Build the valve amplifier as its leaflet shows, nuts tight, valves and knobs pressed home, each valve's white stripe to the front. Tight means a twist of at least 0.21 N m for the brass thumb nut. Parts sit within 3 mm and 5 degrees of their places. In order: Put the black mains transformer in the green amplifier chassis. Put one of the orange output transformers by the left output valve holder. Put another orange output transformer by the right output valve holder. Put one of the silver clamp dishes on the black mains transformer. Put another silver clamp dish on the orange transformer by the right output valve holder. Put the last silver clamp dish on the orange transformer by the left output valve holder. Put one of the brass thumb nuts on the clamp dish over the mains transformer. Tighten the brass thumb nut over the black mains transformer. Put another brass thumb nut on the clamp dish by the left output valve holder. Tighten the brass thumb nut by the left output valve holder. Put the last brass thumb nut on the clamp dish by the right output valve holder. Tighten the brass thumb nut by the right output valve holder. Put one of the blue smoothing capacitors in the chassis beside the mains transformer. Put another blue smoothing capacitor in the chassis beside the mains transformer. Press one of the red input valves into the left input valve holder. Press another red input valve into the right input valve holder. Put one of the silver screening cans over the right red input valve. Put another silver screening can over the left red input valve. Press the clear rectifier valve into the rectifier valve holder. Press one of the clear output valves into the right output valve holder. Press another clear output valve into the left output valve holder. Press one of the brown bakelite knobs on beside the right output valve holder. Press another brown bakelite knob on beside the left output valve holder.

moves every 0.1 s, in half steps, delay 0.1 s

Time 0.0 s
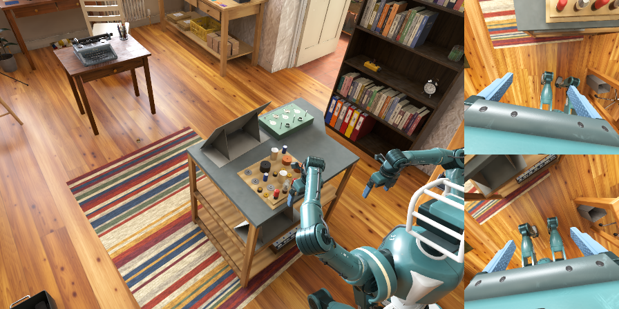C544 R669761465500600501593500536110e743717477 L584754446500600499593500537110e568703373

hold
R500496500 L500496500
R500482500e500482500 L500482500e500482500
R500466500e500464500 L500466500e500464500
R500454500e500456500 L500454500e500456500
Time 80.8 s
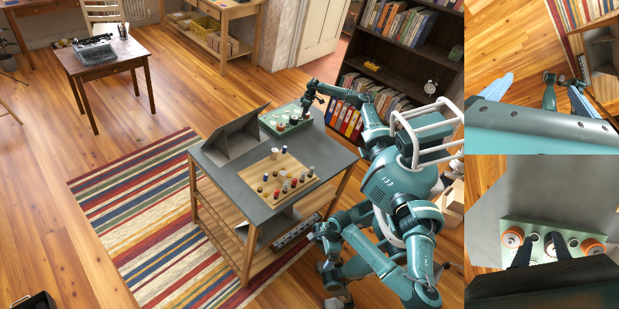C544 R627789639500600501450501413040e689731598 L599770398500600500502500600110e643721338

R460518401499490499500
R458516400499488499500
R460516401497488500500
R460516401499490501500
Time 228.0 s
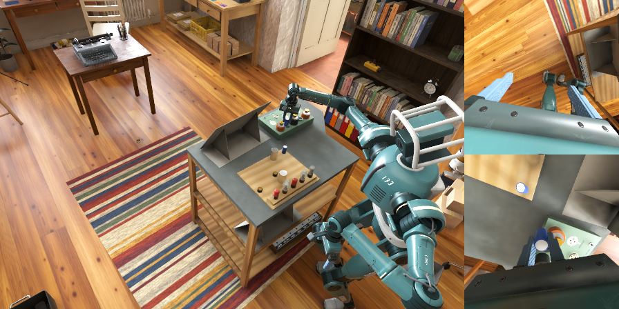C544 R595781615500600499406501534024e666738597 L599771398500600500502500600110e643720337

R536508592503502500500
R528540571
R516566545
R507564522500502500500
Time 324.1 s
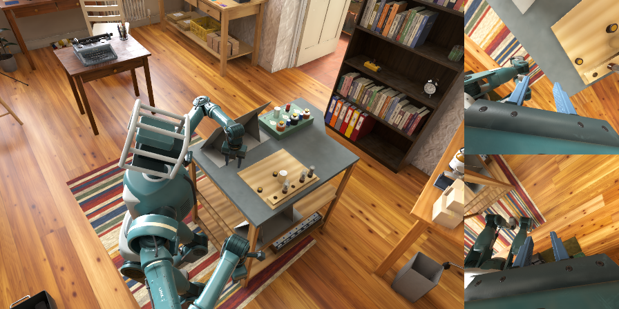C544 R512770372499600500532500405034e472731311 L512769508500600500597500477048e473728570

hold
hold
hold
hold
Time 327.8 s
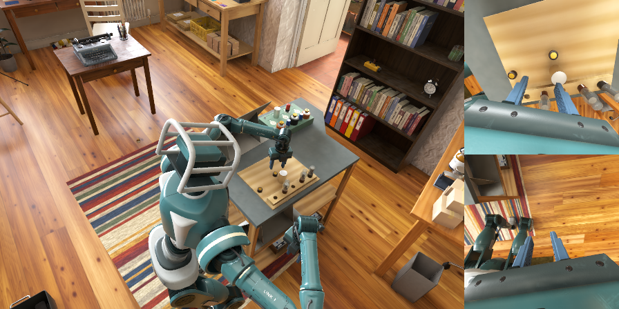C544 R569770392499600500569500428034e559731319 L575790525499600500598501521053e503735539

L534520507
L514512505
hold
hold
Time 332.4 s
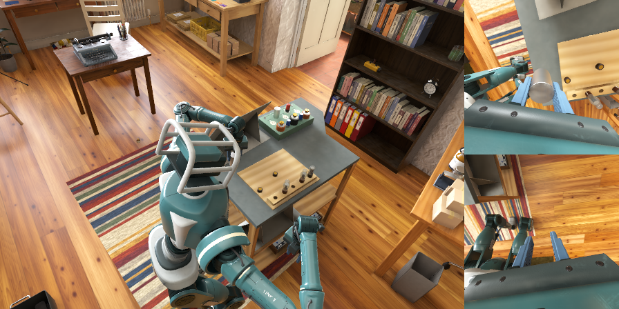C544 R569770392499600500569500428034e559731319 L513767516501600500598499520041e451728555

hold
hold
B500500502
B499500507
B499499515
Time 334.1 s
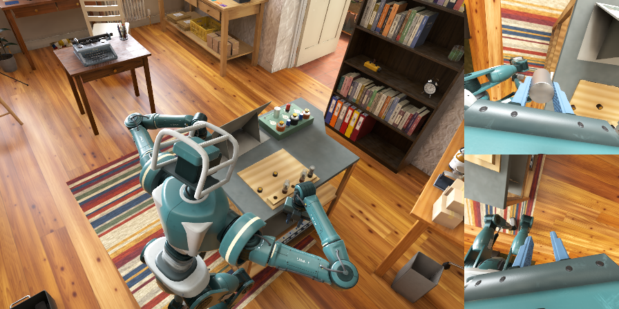C544 R574770431499600499593500464034e596731361 L469767518501600500580500561041e396728527

B497491582
B497491582
B497491582
B497491580
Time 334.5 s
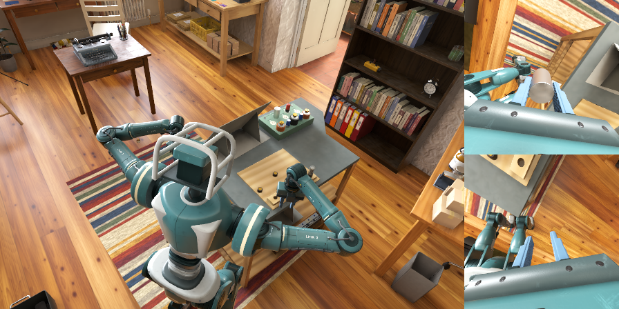C544 R568770452499600499599500489034e607731391 L445767511501600500562500578041e372728501

L500500500499500501500 B497491578
B498491575
B498492572
B498493567
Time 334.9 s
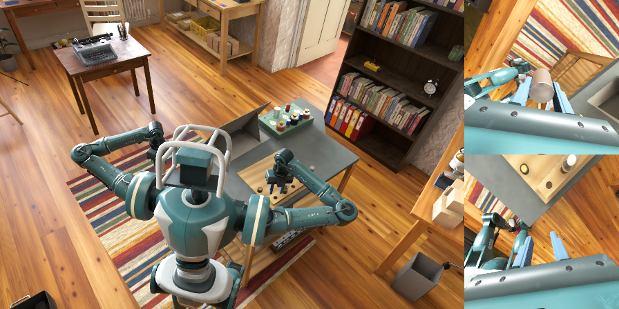C544 R559770471500600499599500513034e611731421 L425767499500600500542500591041e357728473

B498493561
B498493556
B498494550
B498496543
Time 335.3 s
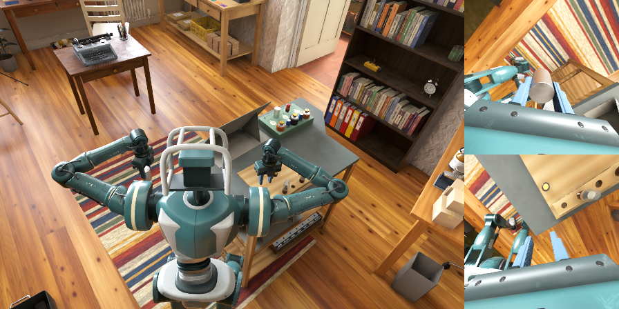C544 R547770486500600499594500533034e608731449 L410767485500600500522500598041e349728442

L500500500 B498497535
B499497527
B499497519
B500498512
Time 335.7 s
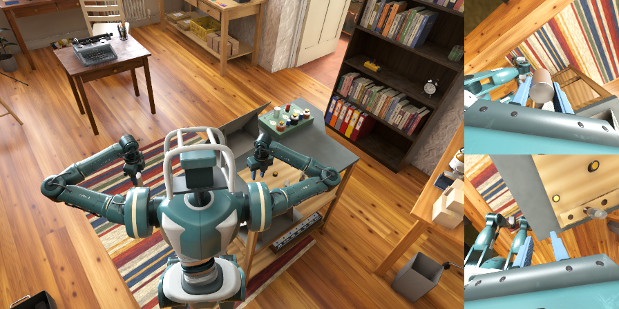C544 R540770491500600499591500542034e606731458 L405767478500600500513500599041e347728432

hold
hold
hold
hold
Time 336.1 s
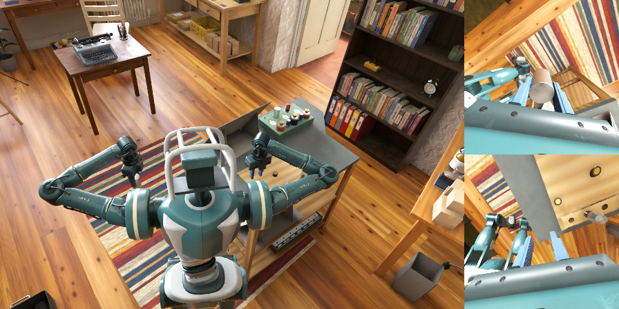C544 R539770492500600499590500543034e605731461 L404767476500600500511500599041e347728429

hold
R520500510500524500508
R542500522500550500500
R557502530500568500500
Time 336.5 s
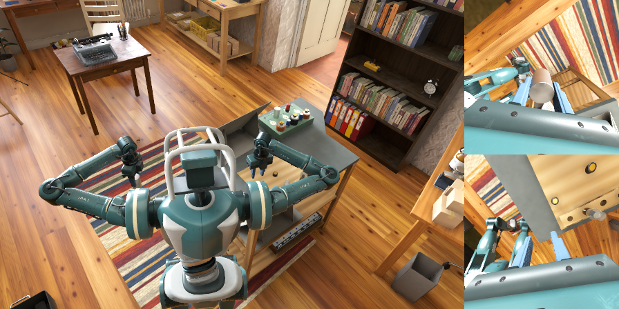C544 R542770494500600499595500532041e606731459 L404767476500600500511500599041e347728429

R564502534500576500500
R567502536500580500500
R568500538500582500500
R567500536500582500500
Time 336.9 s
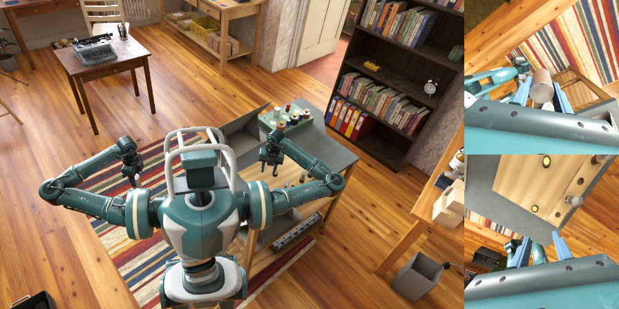C544 R558770502499600499595501467042e610732450 L404767476500600500511500599041e347728429

R567502536501580499500
R567502536500580497500
R567500536500582500500
R568500538500582500500
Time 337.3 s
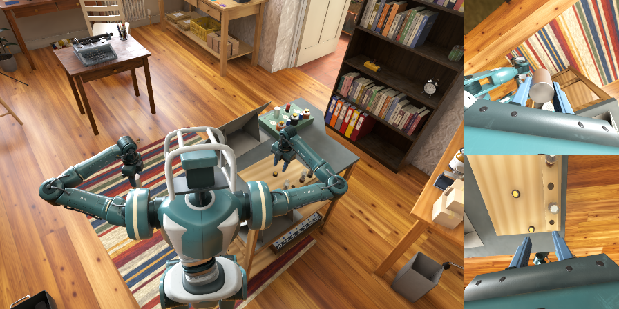C544 R573770509499600500558500419042e611732447 L404767476500600500511500599041e347728429

R568502535500580500500
R567502536501580499500
R567502536500582497500
R567502536499582499500
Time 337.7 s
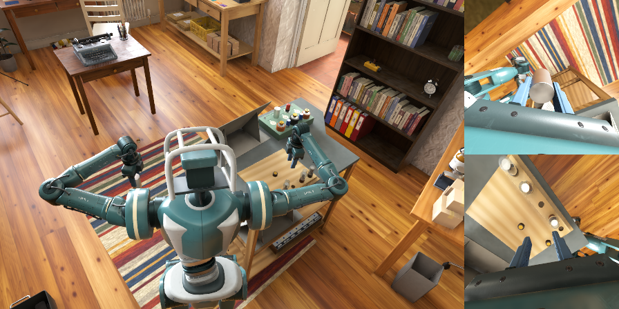C544 R588771517499600500500500400042e611732447 L404767476500600500511500599041e347728429

R567502536500580500500
R567502536501580499500e494494516 Le501500499
R567502536501580499500
R568500538501582499500
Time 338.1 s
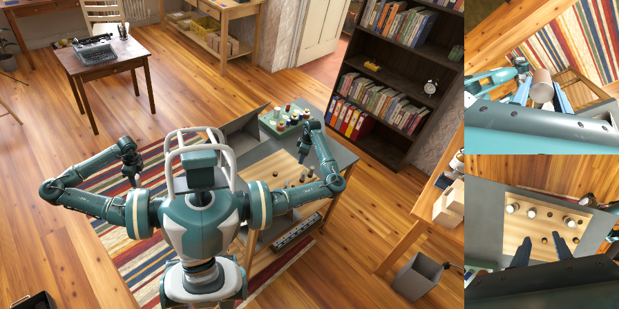C544 R601771523499600500449500414042e610732450 L404767476500600500511500599041e347728429

R568504538500582500500
R567516536500580500500
R563532535499576499500
R547558526499556499500
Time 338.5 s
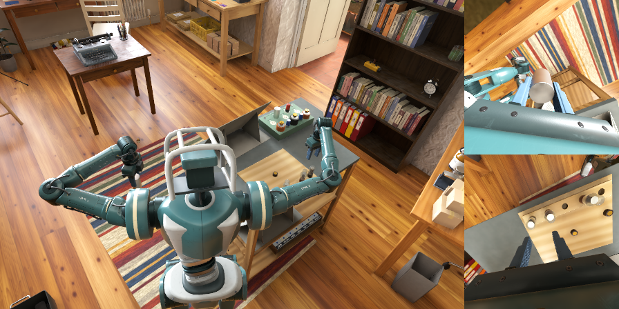C544 R616773531499600500409499460042e607732457 L404767476500600500511500599041e347728429

R526578516501534499500
R513572506501516499500
R503548503
R499522501
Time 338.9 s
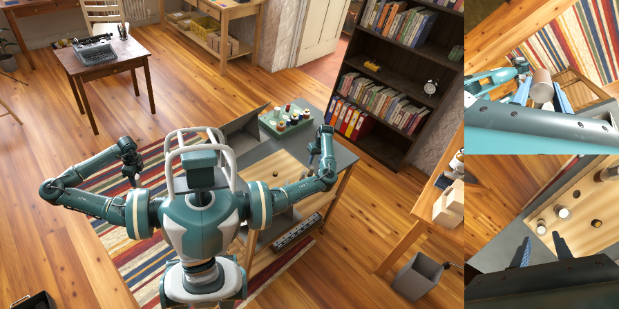C544 R622788534500600500402500482042e605736461 L404767476500600500511500599041e347728429

R500508500
hold
R500500500
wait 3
R500520500
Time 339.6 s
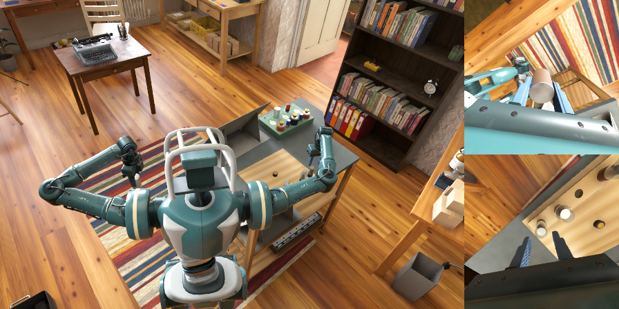C544 R622789534500600500402500481042e605736461 L404767476500600500511500599041e347728429

R500540500
R501552501500500497500
R501552501
R500544500500500500500
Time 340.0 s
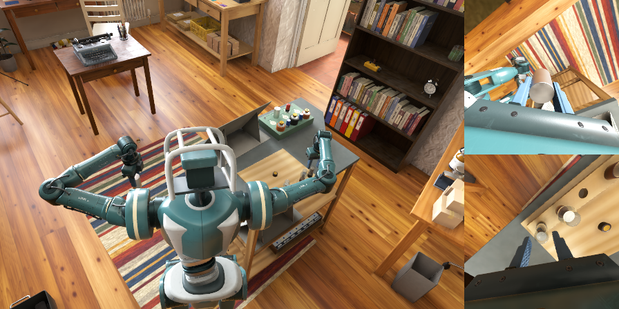C544 R622798534501600500402501481042e605739461 L404767476500600500511500599041e347728429

R500534500
R500518500
hold
hold
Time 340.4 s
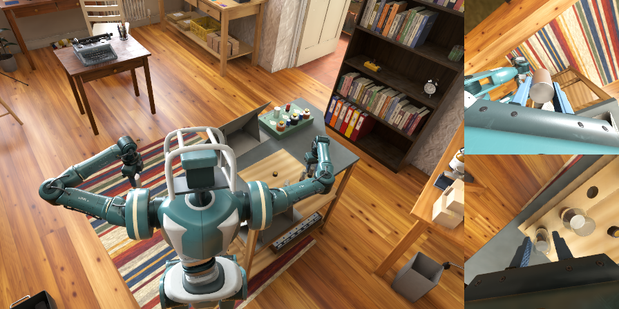C544 R622804534501600500402501481042e604740461 L404767476500600500511500599041e347728429

R500500500500500500479
R500500500
hold
hold
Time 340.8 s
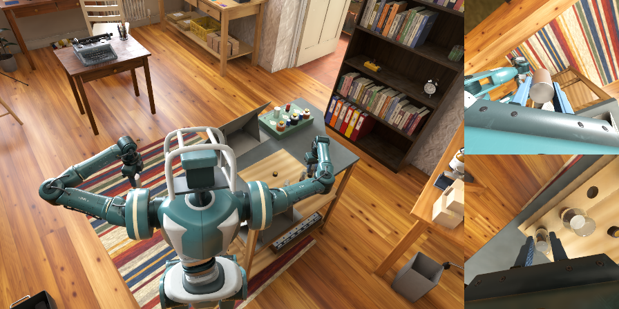C544 R622804534501600500402501481029e604740461 L404767476500600500511500599041e347728429

hold
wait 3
R500468500
R500436500
R497410497
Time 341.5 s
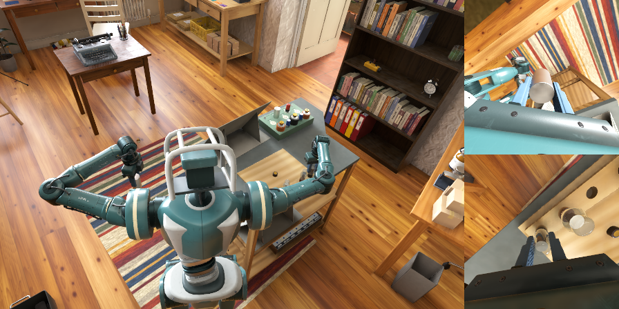C544 R622799534501600500402501481028e605738461 L404767476500600499511501599041e348728429

R493400496
R477402487
R456412477
R436432466
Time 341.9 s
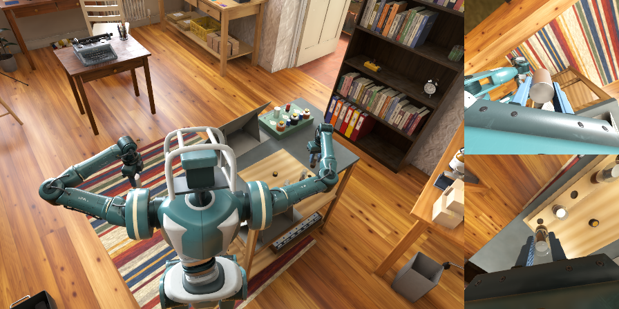C544 R620781533501600500402501481028e606734459 L404767476500600499511501599041e348728429

R421452459
R413468453
R408474452
R404478451
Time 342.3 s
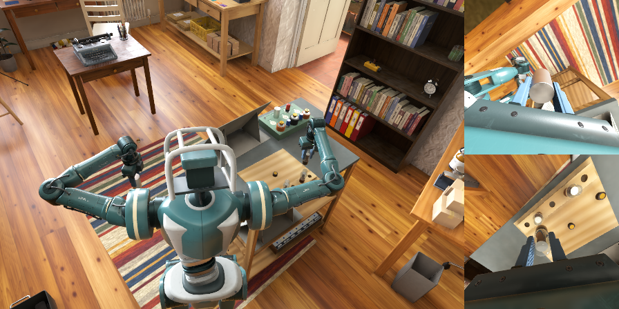C544 R601769523501600501402501481028e610732450 L404767476500600499511501599041e348728429

R404480451
R407480451
R407480451e499492499
R406480452e495492506
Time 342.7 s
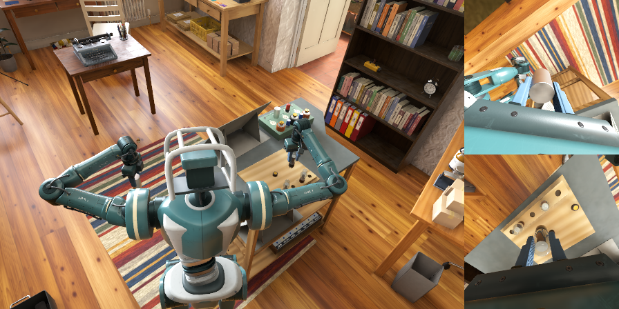C544 R583764515501600500402501481028e610732448 L404767476500600499511501599041e347728429

R404480454e494494516
R404480451e490494526
R404480451e486492533
R406480452
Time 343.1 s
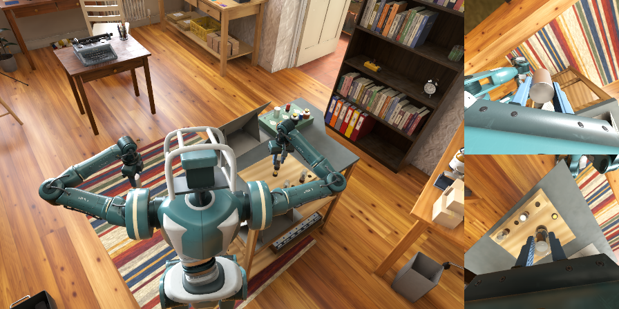C544 R563760505501600501402501482028e609730451 L404767476500600499511501599041e347727429

R407482454
R414500458
R427520464
R456534477
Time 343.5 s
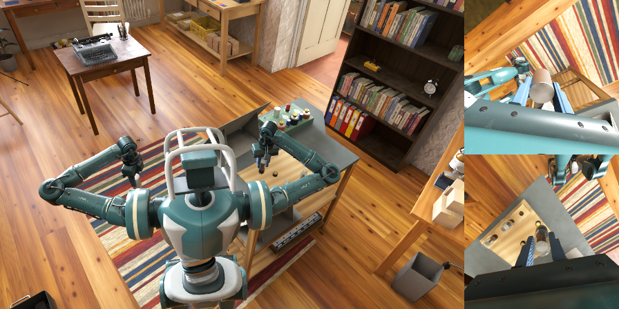C544 R541757495501600501402501481028e603728463 L404767476500600500511500599041e348728429

R483534492
R496522499
hold
hold
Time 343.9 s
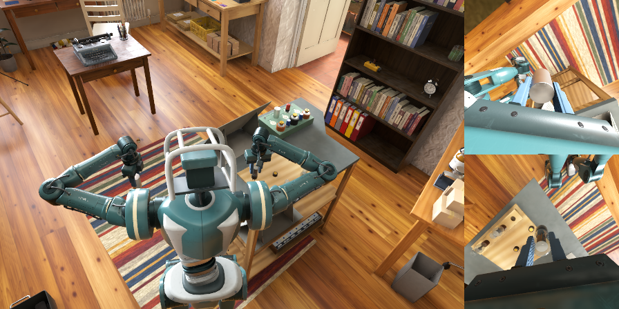C544 R538763493500600500402500481028e603729464 L404767476500600500511500599041e348728429

hold
B501501503
B504504513
R500500500 B508509528
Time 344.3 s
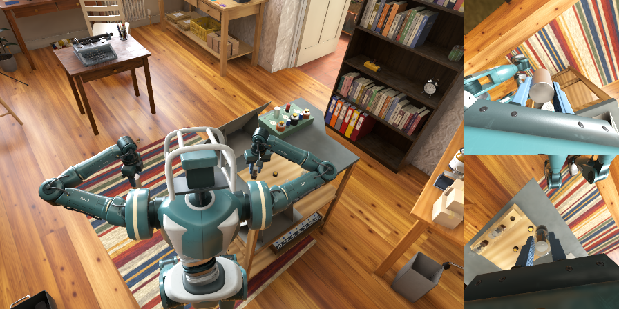C544 R537763493500600500402500481028e603730464 L403766476500600500510500600041e347728429

B513513543
B516517555
R499500501 B519520563
B520522569
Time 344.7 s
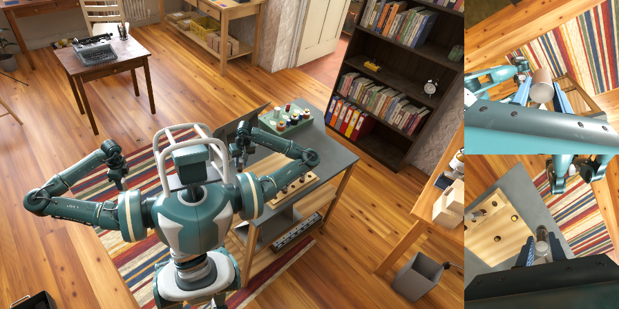C544 R513763507500600500406500465028e583730490 L384766468500600500493500600041e337728412

B521523572
B520523572
B519522569
B518519562
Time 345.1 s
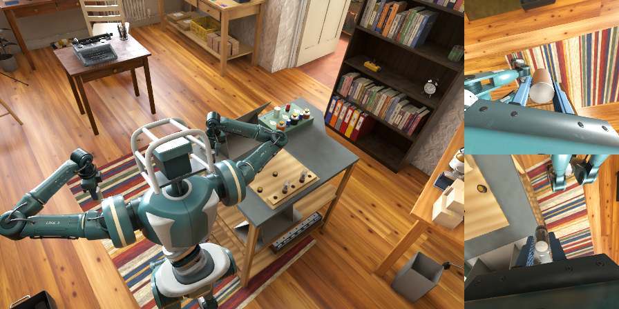C544 R479763519500600500416500445028e551730517 L361767453500600500472500596041e327728388

B515516552
B512512539
B507508525
B503504511
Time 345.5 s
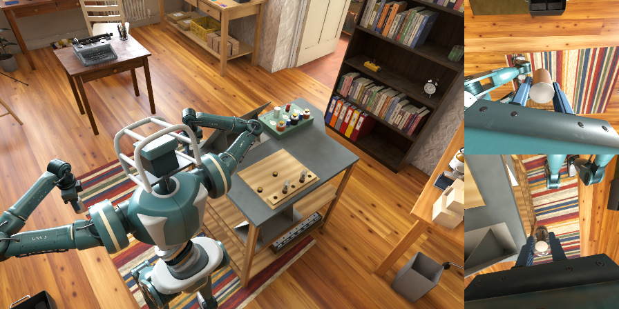C544 R459763522500600500423500436028e533730528 L350767442501600500461500592041e325728375

B503501501
B508502495
B514504491
B521506487
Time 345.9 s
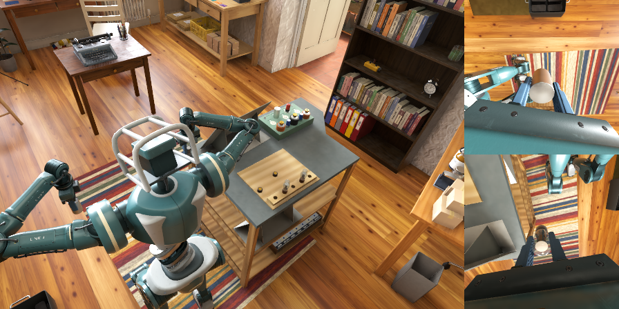C544 R457763523500600500423500436028e529730530 L349766444500600500461500592041e323728374

B527508484
B533510481
B538512478
B543513475
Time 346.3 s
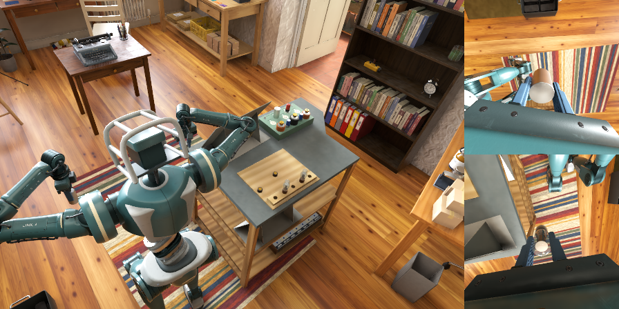C544 R451763532500600500420500441028e523730534 L338767459500600500466500594041e308728393

B547514472
B552515469
B556516466
B560517464
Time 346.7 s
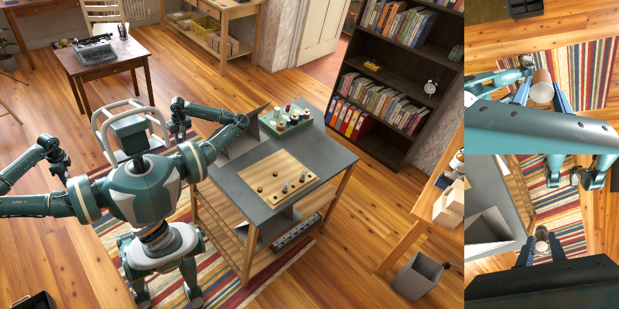C544 R445763544500600500415500447028e518730540 L326766480500600500474500597041e293728413

B563518463
B565518462
B567519460
B569519459
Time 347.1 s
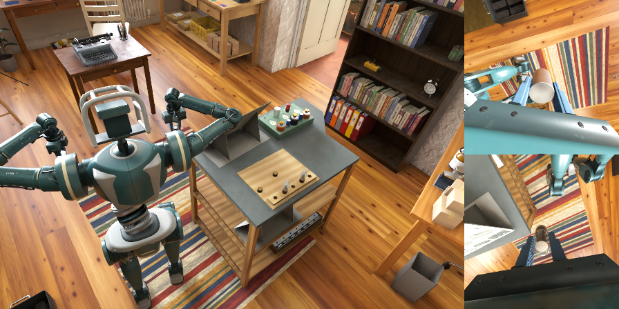C544 R437763562500600500410500457028e509730549 L311767513500600500485501599041e271728448

B570519458
B570519458
B569520459
B569519459
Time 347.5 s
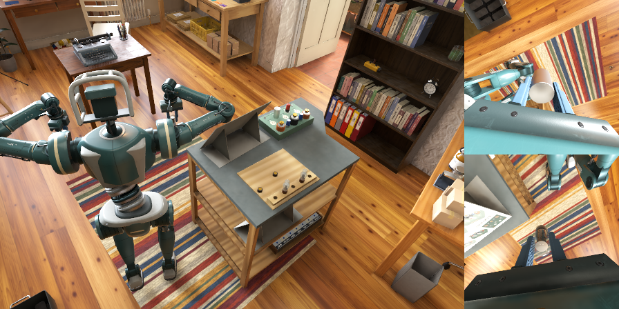C544 R430763586500600500404500471028e499730564 L299767555500600499500501600041e248728502

B568519460
B566518461
B563518462
B560517464
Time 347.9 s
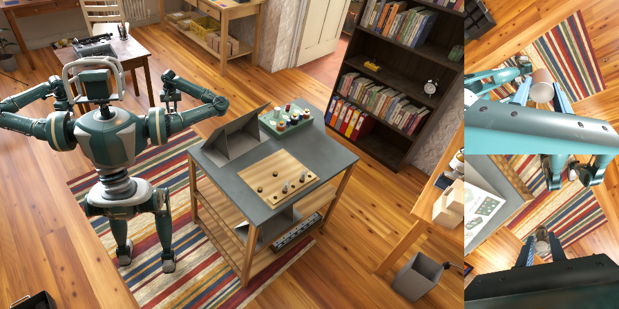C544 R427763606500600500402500482028e493730576 L293767591500600499512501599041e236728545

B557516466
B553515468
B549515471
B544513474
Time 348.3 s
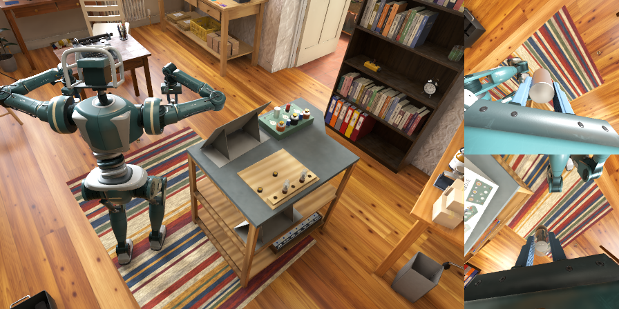C544 R426763623500600500400500492028e489730587 L292767621500600499521501598041e231728581

B539512477
B534510479
B528508483
B522507487
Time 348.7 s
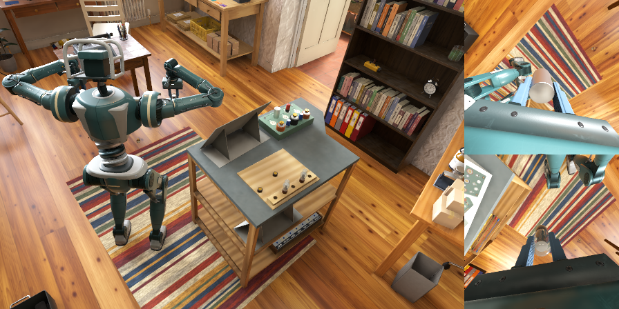C544 R427763633500600500400500498028e487730593 L292767639500600499527501596041e229728599

B516505490
B510503494
hold
hold
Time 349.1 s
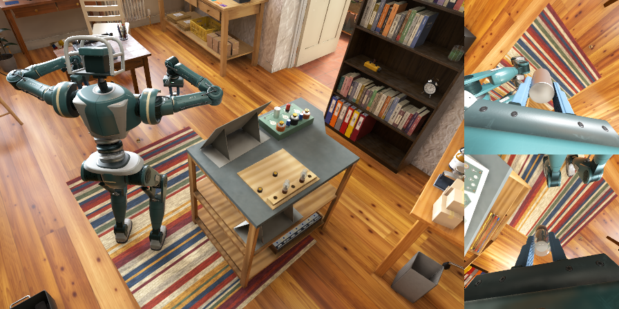C544 R427763638500600500400500500028e486730596 L293767647500600499529501596041e229728611

hold
hold
hold
hold
B503501497
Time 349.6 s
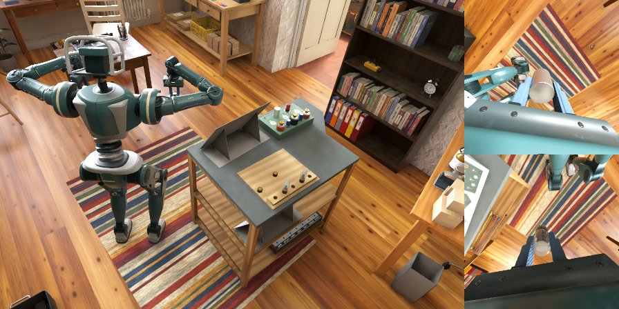C544 R427763637500600500400500500028e486730596 L293767646500600499529500596041e229728611

B507503493
B510505490
B513506487
B517507484
